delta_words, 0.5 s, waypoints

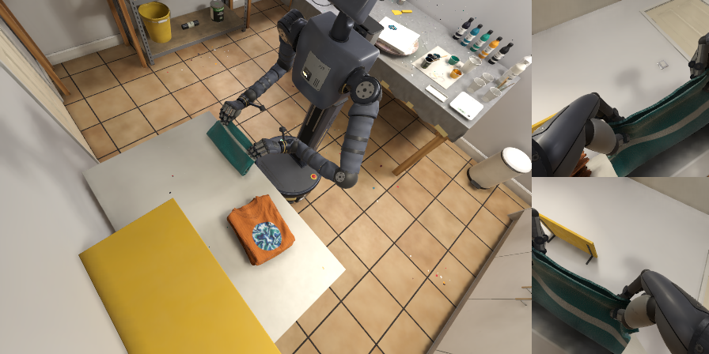R -66 949 763, -46 45 -76, -28 -89 -35, 3, tips 16 34 126, 21 52 126, 8 53 127, -13 47 122, -28 49 109. L 57 949 612, -86 45 -25, 41 89 18, 3, tips 13 -33 125, 22 -50 126, 3 -52 126, -13 -48 122, -27 -49 110. Base. Camera 1040, 12 89 45, 99 -13 0

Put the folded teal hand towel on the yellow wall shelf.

R left 32 up 65 near 24 tipaway 4 tipright 6 close 3t504543477i498475488m497486493r500500500l500500500 L left 32 up 66 near 25 tipaway 4 tipright 5 close 3t507459479i496523488m502512494r501505498l500500500 B500500500
